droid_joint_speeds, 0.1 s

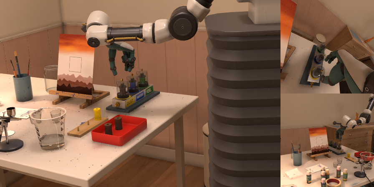R joints 32 7 57 -25 -111 121, 454 -393 882, 0 0 -100, -65 -76 0, 50, tips 15 14 124, 24 79 126, 7 80 126, -10 40 65, -21 38 59. Torso joints 446. Base. Camera 205 1306 1338, 10 -95 -31, -99 -9 -6

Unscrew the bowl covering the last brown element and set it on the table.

[0.00, -0.01, 0.01, -0.01, -0.01, 0.00, 0.48, 0.000, 0.000, 0.000, 0.000, 0.000, 0.000, 0.000, 0.000, 0.000, 0.000, 0.000, 0.000, 0.000, 0.000, 0.000, 0.000, 0.000, 0.000, 0.00]
